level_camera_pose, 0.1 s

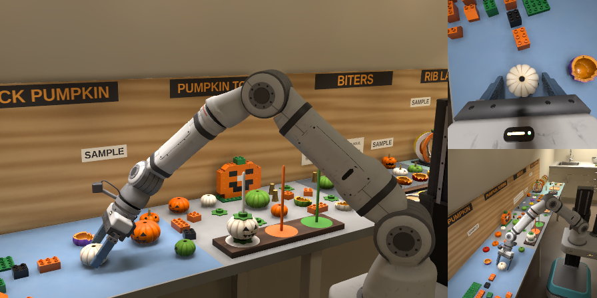R -312 510 1082, -56 81 -19, -33 0 94, 83. Base. Camera 1334, 0 22 98, 100 -1 0
R422627520444581481467500594083 B500500500

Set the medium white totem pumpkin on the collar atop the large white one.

R422627521444581481467500594063
